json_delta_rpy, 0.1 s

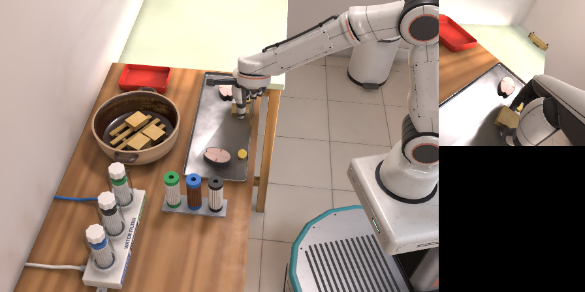R 465 -341 27, 0 -1 -100, -21 -98 1, 22, tips 22 37 176, 22 97 177, 9 62 102, -14 57 90, -30 56 81. Base. Camera 748 704 1048, -14 -65 -74, -98 19 1

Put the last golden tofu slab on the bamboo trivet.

{"arm": {"grip": 0.14}}
